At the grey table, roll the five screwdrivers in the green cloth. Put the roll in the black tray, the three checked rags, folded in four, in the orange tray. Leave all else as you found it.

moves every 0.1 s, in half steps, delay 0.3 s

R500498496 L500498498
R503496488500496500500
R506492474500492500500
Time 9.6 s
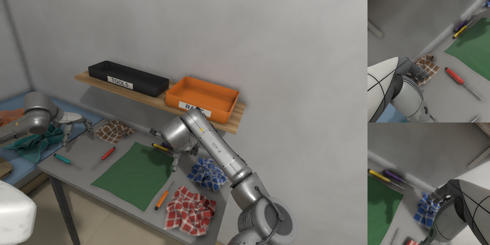C535 R520648396500600500554500584104t509490633i525612635m507613635r489613631e565611310 L408657422500600500446500416104t509510633i525388635m507387635r489387631e326650363

R514488457500486500500
R519486439500480500500
R522484430500478500500
R522482428500476502500
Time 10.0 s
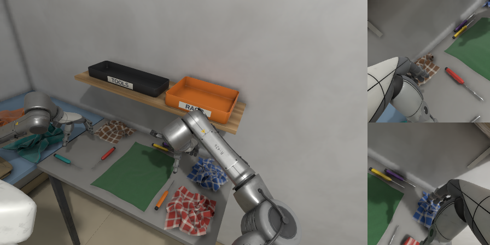C535 R521647391500600500550500587104t509490633i525612635m507613635r489613631e568610306 L408657422500600500446500416104t509510633i525388635m507387635r489387631e326650363

R520482429500476502500
R520482429500476502500
R522482428498476500500
R522482428498476500500
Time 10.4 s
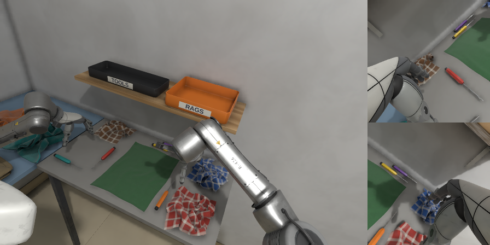C535 R525644378500600501534499594104t509490633i525612635m507613635r489613631e578610293 L408657422500600500446500416104t509510633i525388635m507387635r489387631e326650363

R522482428498476502500
R520482429500474502500
R520484437500478502500e522506436
R516486451498484500500e516508451
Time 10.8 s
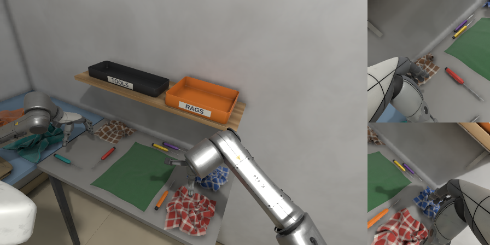C535 R529641363500600500518499598104t509490633i525612635m507613635r489613631e586610278 L408657422500600500446500416104t509510633i525388635m507387635r489387631e326650363

R511492469498490500500
L500498498
hold
R500498498
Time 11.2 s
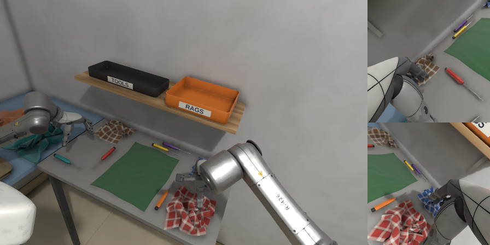C535 R533638353500600501505499600104t509490633i525612635m507613635r489613631e589610267 L408657422500600500446500416104t509510633i525388635m507387635r489387631e326650363

hold
hold
R500498496
R501498494
hold
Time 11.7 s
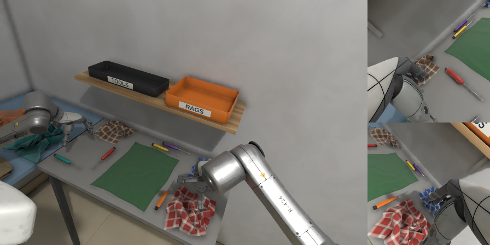C535 R533638353500600500505500600104t509490633i525612635m507613635r489613631e589610267 L408657422500600500446500416104t509510633i525388635m507387635r489387631e326650363

hold
R500498498
hold
R502498496 L502498496
R507498493 L506498497 B500501501
R511498487500502500500 L516498495500502500500 B500503504
R518498481 L525498492 B500506507
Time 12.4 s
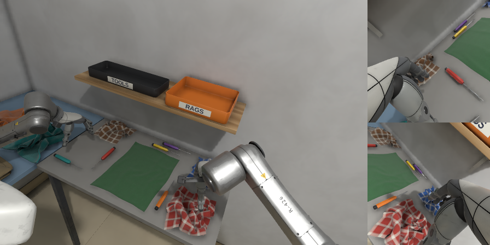C535 R533638352500600500505500600104t509490633i525612635m507613635r489613631e589610266 L408657422500600500446500416104t509510633i525388635m507387635r489387631e326650363

R524498476500504500500 L533498491500504500500 B500509509
R531498471500504500500 L541498492500506500500 B501511511
R535500467500506500500 L549496490 B501512513
R541500463500506500500 L557498487502506498500 B500513515
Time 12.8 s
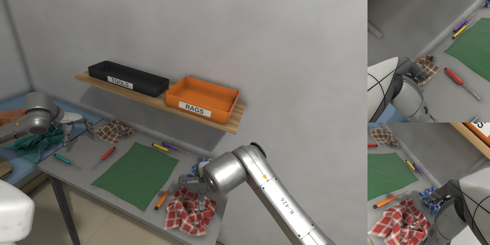C535 R533638352500600500505500600104t509490633i525612635m507613635r489613631e589610265 L408657422500600499446499416104t509510633i525388635m507387635r489387631e325649365

R548500458500506500500 L564498485502508498500 B500515517
R548496454500506500500 L564498483500508498500 B500516518
R548498454500508500500 L565498486500506500500 B501517518
R548500456500508500500 L567500486500506500500 B501516518
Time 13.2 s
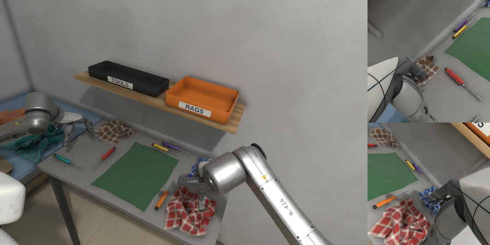C535 R533638352500600500505500600104t509490633i525612635m507613635r489613631e586609262 L408657422500600500446500416104t509510633i525388635m507387635r489387631e322649371

R550500454500508500500 L567496486500508500500 B501516518
R550498456500506500500 L564498485500508498500 B500516518
R546496458500506500500 L560496485500506498500 B500515516
R537496463500506500500 L553498489500506498500e551514533 B500513515
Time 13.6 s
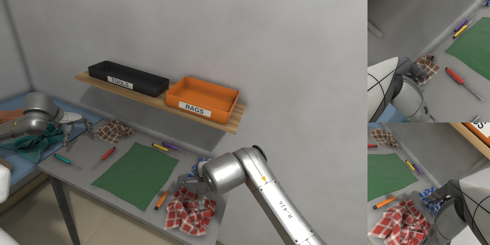C535 R533638353500600500505500600104t509490633i525612635m507613635r489613631e581607258 L408657422499600500446500416104t509510633i525388635m507387635r489387631e320649377

R535500467498506500500 L549498490500506500500 B500512513
R532500473 L543498492 B500511511
R524498478500504500500 L533498493500504500500 B501508509
R516498483 L521498494 B501506507
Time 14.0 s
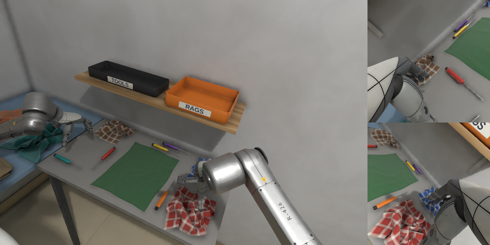C535 R532638353500600500505500600104t509490633i525612635m507613635r489613631e575603254 L407657422500600500446500416104t509510633i525388635m507387635r489387631e319651382

R511500489 L512498495
hold
R500498496
L500498498
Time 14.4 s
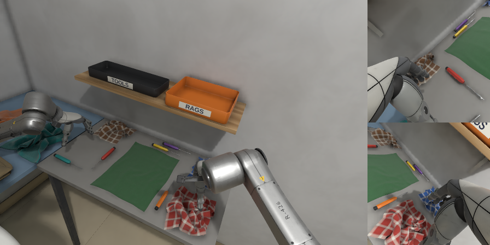C535 R532638353500600500504500600104t509490633i525612635m507613635r489613631e572600252 L407657422500600500446500416104t509510633i525388635m507387635r489387631e318652384

hold
hold
hold
hold
hold
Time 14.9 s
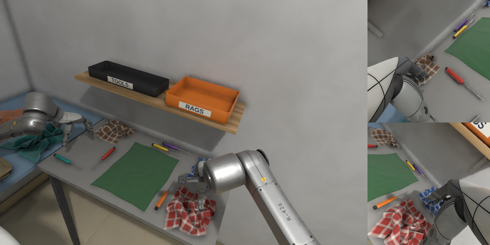C535 R533638353500600500504500600104t509490633i525612635m507613635r489613631e572600252 L407657422500600500446500416104t509510633i525388635m507387635r489387631e319652384

R498500498e502494502 L498500498e500496496
Re502488502 Le499494492
Re502484500 Le499492490
Re502484502 Le499492490
Re502482502 Le497488490
Re502478502 Le497486488
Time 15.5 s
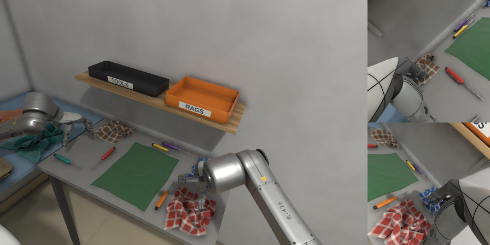C535 R532638353500600500504500600104t509490633i525612635m507613635r489613631e572597251 L407657422500600500446500416104t509510633i525388635m507387635r489387631e318651383

Re502476502 Le497486486
Re502476502 Le497484484
Re504476502 Le497484484
Re504476504 Le497484484
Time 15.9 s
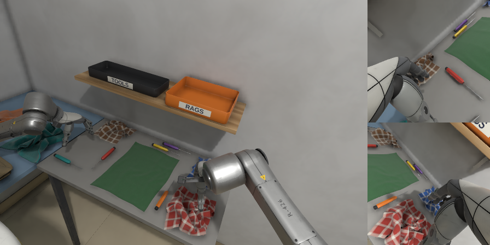C535 R532638353500600500504500600104t509490633i525612635m507613635r489613631e572592251 L407657422500600500446500416104t509510633i525388635m507387635r489387631e317648380

Re504478504 Le497484484
Re504480504 Le499482484
Re504478504 Le499482484
Re504478504 Le499482484
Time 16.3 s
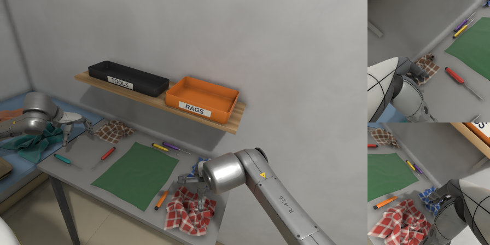C535 R532638353500600500504500600104t509490633i525612635m507613635r489613631e573587251 L407657422500600500446500416104t509510633i525388635m507387635r489387631e316644377

Re503480506 Le499482484
Re503480506 Le499480484
Re503480506 Le499480484
Re501482506 Le501480484
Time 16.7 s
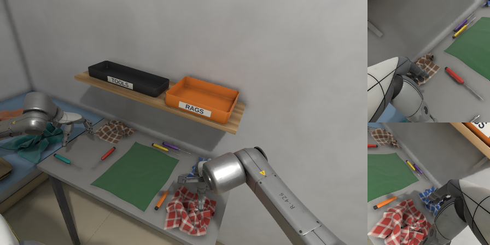C535 R533638353500600500504500600104t509490633i525612635m507613635r489613631e573582251 L407657422500600500446500416104t509510633i525388635m507387635r489387631e316640373

Re501482506 Le501480484
Re501482506 Le501478484
Re501484506 Le501480484
Re502490504 Le503484488
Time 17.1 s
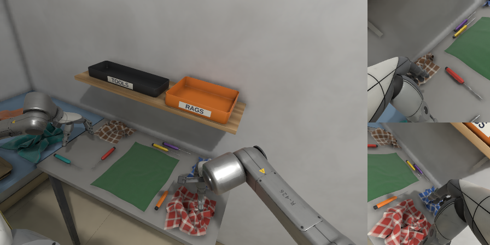C535 R532638353500600500504500600104t509490633i525612635m507613635r489613631e573577252 L407657422500600500446500416104t509510633i525388635m507387635r489387631e315636370

R498496498e502494504 Le503490494
Re500496504 L500498498e502494496
hold
hold
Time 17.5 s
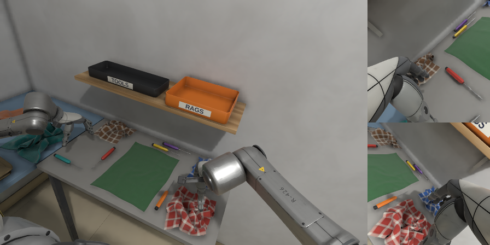C535 R532638353500600500504500600104t509490633i525612635m507613635r489613631e574574252 L407657422500600500446500416104t509510633i525388635m507387635r489387631e315632367

hold
hold
hold
R492498497500502504500
R474502494499506516500
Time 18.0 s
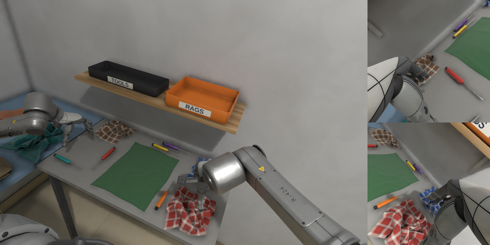C535 R532638353500600500504500600104t509490633i525612635m507613635r489613631e574574252 L408657422500600500446500416104t509510633i525388635m507387635r489387631e316632367

R453506490497510530500
R431506488496516544500
R413502484493522558500
R397494483488530573500e500530496
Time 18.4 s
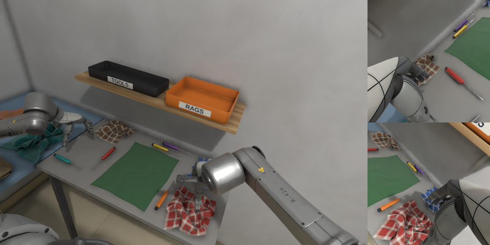C535 R527639352489599499508502600104t509490633i525612635m507613635r489613631e574575252 L408657422500600500446500416104t509510633i525388635m507387635r489387631e316632367

R389484482482538587500e499532494
R387470484473546598500
R393454489465554607500
R408440498456562619500e491554485
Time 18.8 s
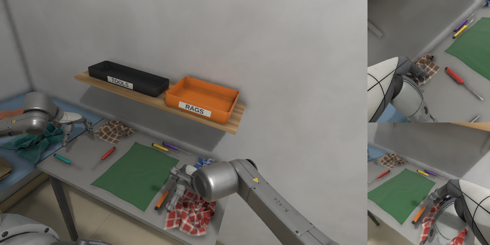C535 R505637349443582499524518595104t509490633i525612635m507613635r489613631e573581251 L408657422500600500446500416104t509510633i525388635m507387635r489387631e316632367

R431432510445568628500
R462430523436572635500
R498432542432576639500
R537434563432580641500
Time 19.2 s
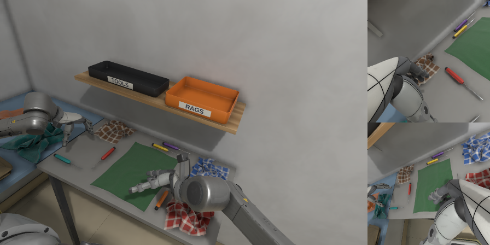C535 R485623350403518519526567570104t509490633i525612635m507613635r489613631e572591248 L408657422500600500446500416104t509510633i525388635m507387635r489387631e316632367

R569434578437580643500
R597436587445580644500 L498498500
R615448582451580646500e480568520
R621474567455576647500e479564528
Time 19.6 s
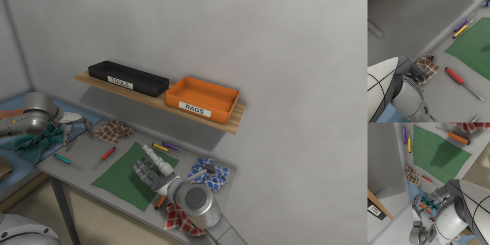C535 R492607364446457572468590530104t509490633i525612635m506613635r489613631e568603245 L408657422500600500446500416104t509510633i525388635m507387635r489387631e316632367

R614504548459572649500e477566530
R598536529459568647500e475564534
R577562511460566641500e475560534
R552576497462562633500e473554534
